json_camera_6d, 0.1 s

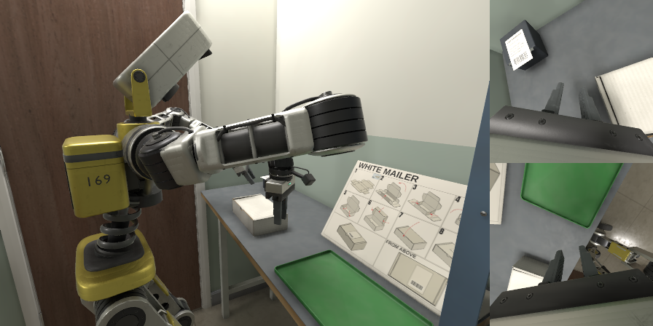R 103 159 696, 1 97 23, -49 20 -85, 30. L 35 77 1131, 50 74 45, -12 58 -81, 30. Base. Camera 455, -1 -97 -23
{"right": {"position": [0.103, 0.159, 0.696], "rotation": [0.871, 0.101, -0.480, -0.490, 0.202, -0.848], "gripper": 0.030}, "left": {"position": [0.035, 0.077, 1.131], "rotation": [0.859, -0.343, -0.379, -0.124, 0.579, -0.806], "gripper": 0.030}, "base": [0.000, 0.000, 0.000]}

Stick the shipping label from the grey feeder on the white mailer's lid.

{"right": {"position": [0.103, 0.159, 0.696], "rotation": [0.871, 0.101, -0.480, -0.490, 0.202, -0.848], "gripper": 0.030}, "left": {"position": [0.043, 0.078, 1.158], "rotation": [0.779, -0.262, -0.570, -0.183, 0.774, -0.606], "gripper": 0.030}, "base": [0.000, 0.000, 0.000]}
